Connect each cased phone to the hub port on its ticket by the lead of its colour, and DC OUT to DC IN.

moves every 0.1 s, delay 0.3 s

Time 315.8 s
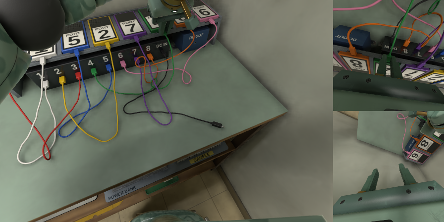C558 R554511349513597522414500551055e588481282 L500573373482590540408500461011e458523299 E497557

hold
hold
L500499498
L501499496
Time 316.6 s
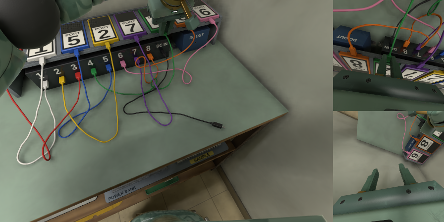C558 R554511349513597522414500551055e589481282 L500573372483590541408500461011e456522299 E497557

hold
hold
L500499499
L502495495
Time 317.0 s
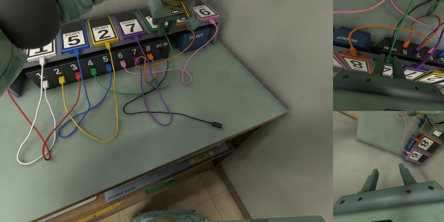C557 R554511349513597522414500551055e589481282 L500573372483590540408500461021e456522300 E497557

L505490489500502500500
L510485479500508500500
L514483469499515500500
L517487465498524500500
L518493465497532500500
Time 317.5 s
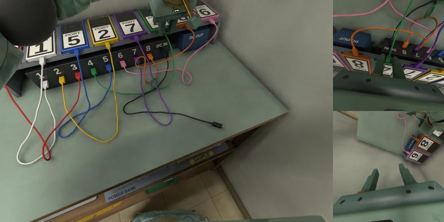C558 R554511349513597522414500551055e588481282 L502571368484590541407500464021e453519299 E497557

L517498467496535500500
L516501469496536500500e480507502
L516503471496536500500
L516504471497536501500
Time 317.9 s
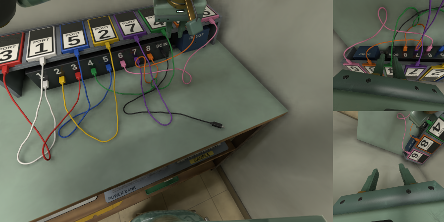C557 R554511349513597522414500551055e589481282 L509566354501591541400499503021e442517300 E497557

L514505471497536501500
L514506471497536502500
L513507472498536502500
L513507471498536502500
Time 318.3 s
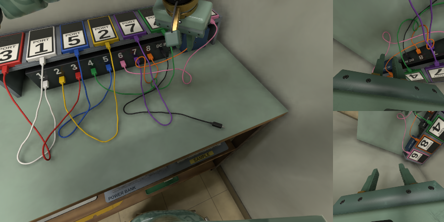C558 R554511349513597522414500551055e589481282 L517568339522593529420500560021e436523300 E497557

L513509470498535503500
L513510470499535503500
L514512469499536503500
L515515467499535503500
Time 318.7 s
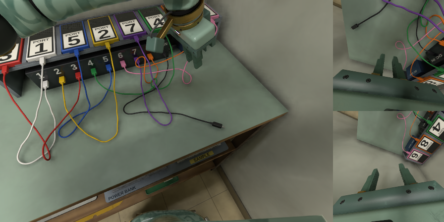C558 R554511349513597522414500551055e589481282 L522571328529595514458500591021e438530301 E497557

L516520465500530503500
L517524465501525502500
L515525470500516501500
L513523477500508501500
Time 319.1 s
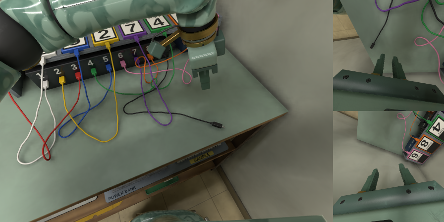C558 R554511349513597522414500551055e589481282 L529577314528596497510500600021e444537302 E497557

L508517487
L504510494
hold
hold
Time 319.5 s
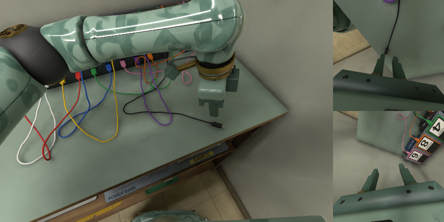C558 R554511349513597522414500551055e588481282 L536588302524597492531500595021e450543301 E497557

hold
L501504500500501500500
L502509500
L503515499500502500500
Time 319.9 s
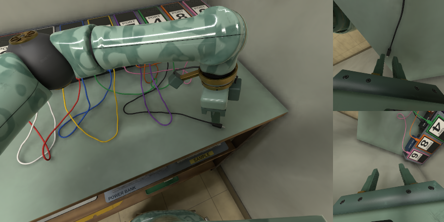C558 R554511349513597522414500551055e589481282 L536589302525597492530500595021e450544301 E497557

L504520498500503500500
L505520498
L504516498
L503511499
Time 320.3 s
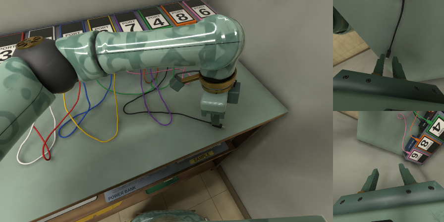C557 R554511349513597522414500551055e589481282 L538596301524597491534500594021e452549300 E497557

L502506499
L501503499500500500479
hold
hold
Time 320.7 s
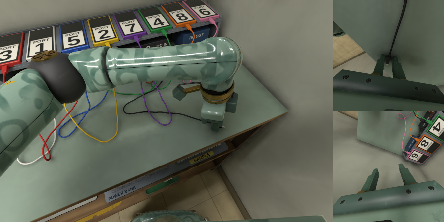C557 R554511349513597522414500551055e589481282 L539601301524597491534500594021e453552299 E497557

hold
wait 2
L502500499500497500500
L503495500500492500500
L504489506499483499500e500494501
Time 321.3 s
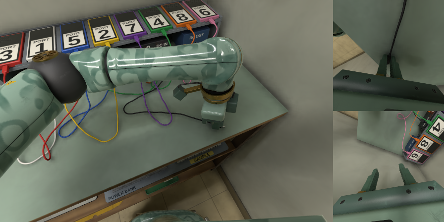C557 R554511349513597522414500551055e589481282 L539601301524597491534500594010e453552299 E497557

L503486512500474499500
L501488517500468500500
L500491519500465500500
L500493521500463499500
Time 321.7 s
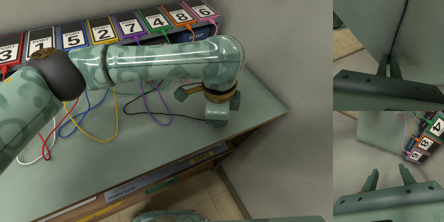C558 R554511349513597522414500551055e588481282 L540598303526596495515501599010e453549300 E497557

L499495522501463499500
L498497523501463500500
L497500524500464500500
L497505525500468499500
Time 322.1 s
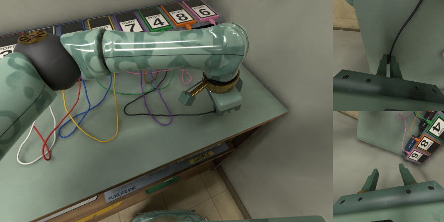C558 R554511349513597522414500551055e589481282 L540594312525596510462501592010e454541301 E497557

L497509524501473499500
L497513519500483500500
L498515513500492500500
L499512506
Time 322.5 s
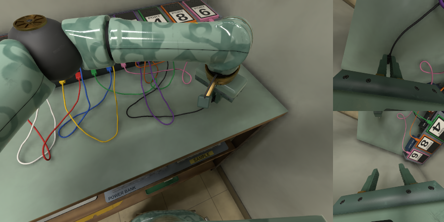C557 R554511349513597522414500551055e588481282 L539596323517596521421501561010e458538300 E497557

L500506501501499500511
hold
hold
L498499500
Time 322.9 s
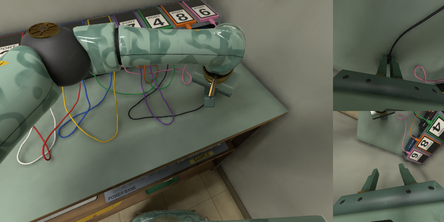C557 R554511349513597522414500551055e589481282 L538601328515596523414501551014e460541300 E497557

L497493498
L497483495
L497476494
L497479494
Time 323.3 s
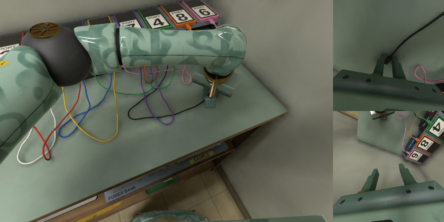C558 R554511349513597522414500551055e589481282 L538600328514596523414500551021e459540300 E497557

L498486496
L499493498
hold
L500499499
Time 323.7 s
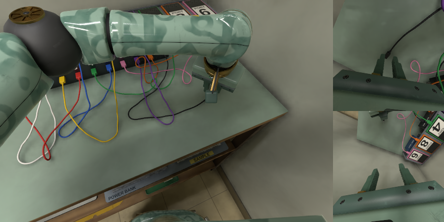C557 R554511349513597522414500551055e589481282 L537592326515596524414500551021e457534301 E497557

hold
R500500499 L499499499
R497504499 L497494498
R492511499e502507506 L493488497
R485521499e503512511 L483480496
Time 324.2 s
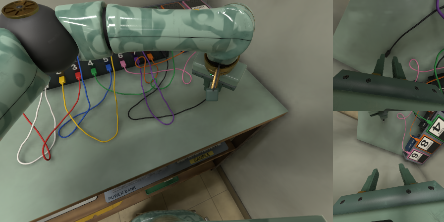C558 R554511349513597522414500551055e589481282 L536591326514596523414500551021e457534301 E497557

R479531500 L471473496
R474538499 L460473496
R471543499 L453476496
R470544499 L449479498499501501500e451490496
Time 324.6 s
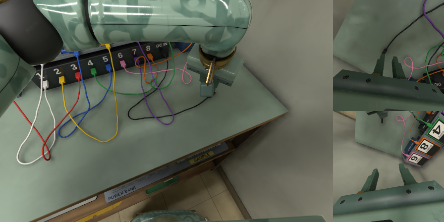C558 R548521349513597522414500551055e589485285 L529583324514596524414500551021e449528301 E497557

R471543499 L447483499e450494493
R473539499 L446487500e450495489
R477533499 L445489500e449497485
R484523498 L445490500499499501500e451499482
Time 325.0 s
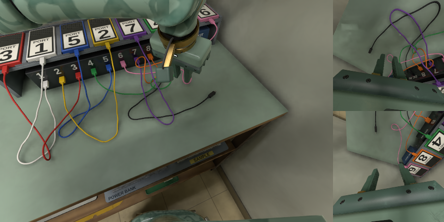C558 R535540348514597522414500551055e585491292 L507573323515596523414501552021e427523299 E497557

R492513499 L446492501
R497505499 L450493502499500501500
R499501499 L456495501
L469497500
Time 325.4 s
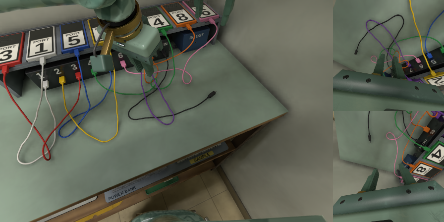C558 R528551348513597522414500551055e581495296 L484569323514596523414501551021e406522291 E497557

L482498500
L492499500
hold
hold
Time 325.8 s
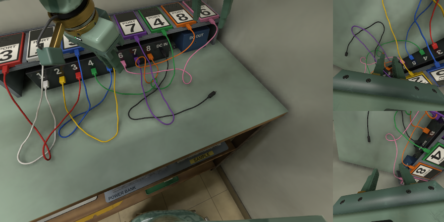C557 R527552348513597522414500551055e581495296 L469568324514597522414501551021e395524284 E497557

hold
B499503501
B497511503
B493523506
B489533510
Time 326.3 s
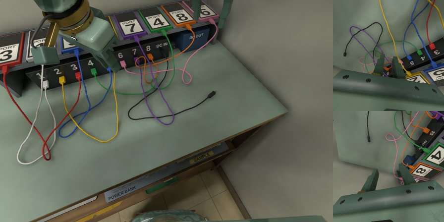C558 R527552348513597522414500551055e581495296 L469568324513597522414500551021e394523284 E497557

B487540512
B487543513
B487543512
B488539511
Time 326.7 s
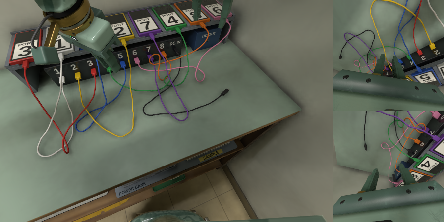C557 R527552348513597522414500551055e581495296 L469568324513597522414500551021e395523284 E497557

B490532510
B493521507
B497510503
hold
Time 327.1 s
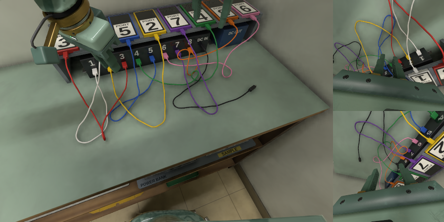C557 R528552348513597522414500551055e582495296 L469568324514597522414501551021e395524284 E497557

hold
hold
hold
hold
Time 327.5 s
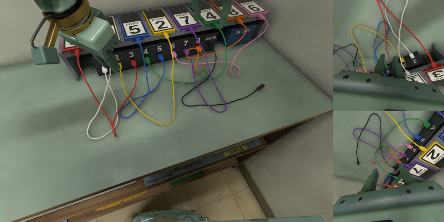C558 R527552348513597522414500551055e581495296 L469568324514597522414500551021e394523284 E497557

hold
R506503496
R513508492501500500496
R526515486502501499500
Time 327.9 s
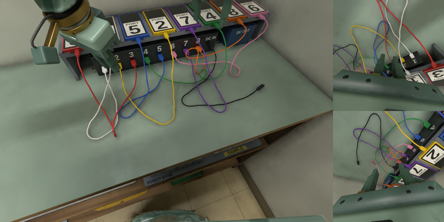C558 R527552348513597522414500551055e581495296 L469568324514597522414500551021e395523284 E497557

R537522480503502498492
R543526478506504496500
R546529478508505494489
R547531479509506493500
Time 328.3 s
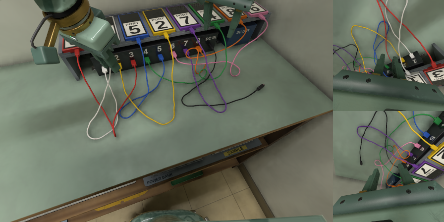C558 R538559342515596525415500552043e593497293 L469568324514597522414501551021e395523284 E497557

R547532482510507492493
R545534486509506492500
R542536490507505493500e524525493
R535534495505503496500e524534494
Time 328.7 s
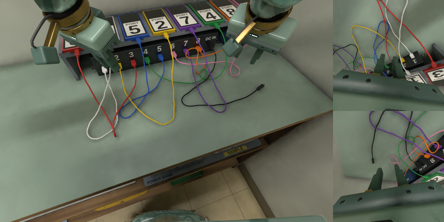C557 R562574333528588538420499560025e608501286 L469568324514597522414501551021e394524284 E497557

R526530499502502498500e522536495
R516520501501501499500e513528497 Le500501500
R508510503e507517498
R503504501
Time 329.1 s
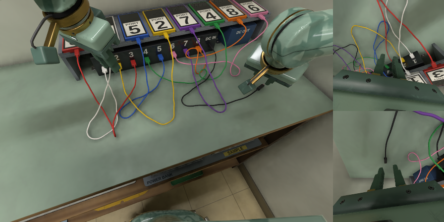C558 R575588331534584542423500564025e619514283 L469567323514597522414500551021e394523284 E497557

hold
hold
hold
hold
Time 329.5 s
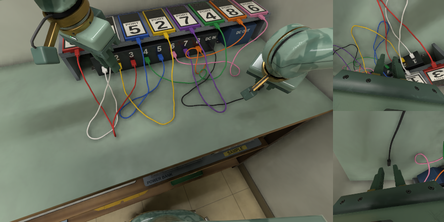C558 R577591332534584542423499564025e621519283 L469568324514597522414500551021e395524284 E497557

hold
R502505503
R505512506500501499500
R508518508
R508521510
R507516508500500500500
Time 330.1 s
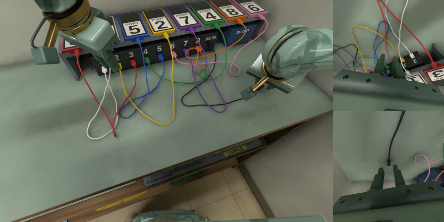C557 R577592333534584542423500564025e620521283 L469568324514597522414500551021e395524284 E497557

R504509504
R501503501
R501503501
hold
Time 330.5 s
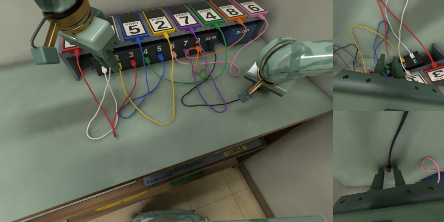C558 R580600337535584542423500564025e620525284 L469568324514597522414500551021e395524284 E497557

R501503501500500500475
hold
hold
hold
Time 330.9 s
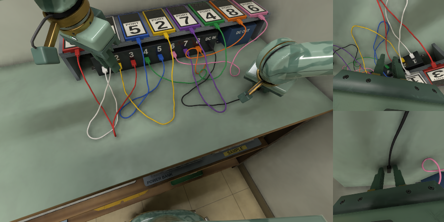C557 R580600338535584542423500564021e620525285 L469568324514597522414500551021e395524284 E497557

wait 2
R500495499
R498485499499499500500
R495468502500496500500
R494455507500492500500
R496450517500484500500
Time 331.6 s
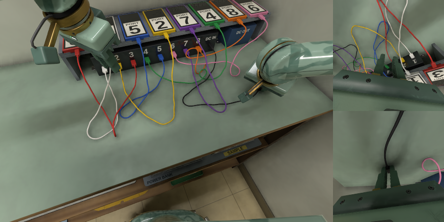C558 R580598337535584542423500564010e621524283 L469568324514597522414500551021e395524284 E497557

R499452528500476500500
R501460536500469500500
R502470541501465500500e508504490
R502482545501464500500e503506497
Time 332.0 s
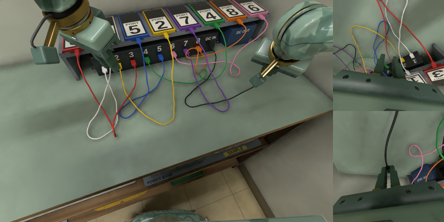C557 R578579343527584547412500548010e624519278 L469568324514597522414500551021e395524284 E497557

R502492547502464500500
R503507548502469500500
R504521547502476500500
R502534541501485500500
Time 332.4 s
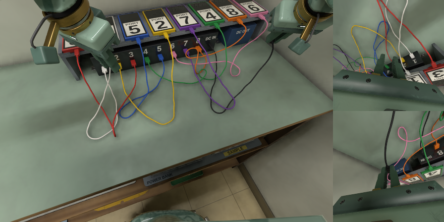C557 R578568362499584554400500498010e626521277 L469567324514597522414500551021e395524284 E497557

R500542532501493500500
R499540521
R499533513
R499522506e492507508
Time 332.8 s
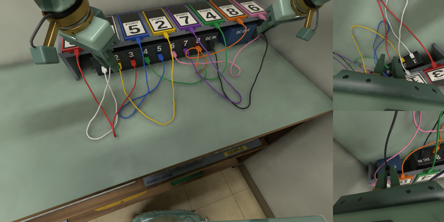C558 R579581383481583552406500467010e618529287 L469567324514597522414500551021e395524284 E497557

R499513502
hold
hold
hold
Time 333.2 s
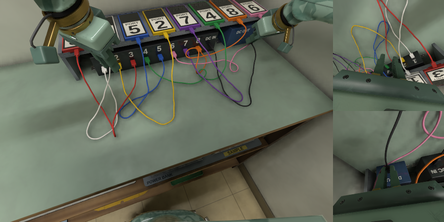C558 R579591387481583553406500467010e615533291 L469568324514597522414500551021e395524284 E497557

hold
R498501502
R497503505501500500500
R496503507
R496502509501500501500
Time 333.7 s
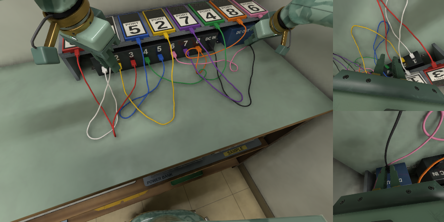C557 R579592387482583553406500467010e614534291 L469568324514597522414500551021e395524284 E497557

R496501510501500501500
R496500510502500501500
R497500509
R497500509502500500500
